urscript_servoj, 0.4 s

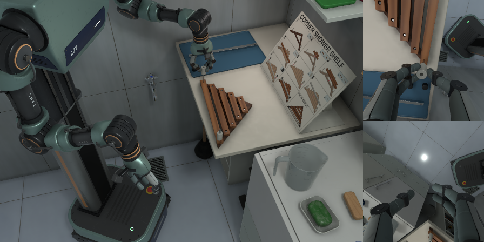R joints -10 2 127 -1 -103 -161, 397 -253 165, 24 -5 -97, -92 32 -25, 36, tips 0 -27 145, 12 26 147, -12 26 147. L joints -12 35 113 32 -95 47, 368 374 110, 4 3 -100, -83 -56 -5, 9, tips 0 13 145, 12 -14 146, -12 -12 147. Torso joints 905. Base. Camera 721 -722 1098, -26 60 -75, 94 34 -5
servoj([-0.1710, 0.0282, 2.2207, -0.0252, -1.8015, -2.8122]) # right
rq_move(183) # right
set_thumb([0.000, -0.027, 0.145]) # right
set_index([0.012, 0.026, 0.147]) # right
set_middle([-0.012, 0.026, 0.147]) # right
servoj([-0.2072, 0.6057, 1.9696, 0.5542, -1.6598, 0.8169]) # left
rq_move(236) # left
set_thumb([0.000, 0.013, 0.145]) # left
set_index([0.012, -0.014, 0.146]) # left
set_middle([-0.012, -0.012, 0.147]) # left
set_torso([0.905])
set_base([0.000, 0.000, 0.0000])

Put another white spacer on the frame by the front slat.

rq_move(182) # right
set_index([0.012, 0.026, 0.146]) # right
set_middle([-0.012, 0.026, 0.146]) # right
servoj([-0.2112, 0.5779, 1.9396, 0.5253, -1.6359, 0.7930]) # left
rq_move(255) # left
set_thumb([0.000, 0.006, 0.142]) # left
set_index([0.012, -0.008, 0.144]) # left
set_middle([-0.012, -0.007, 0.144]) # left
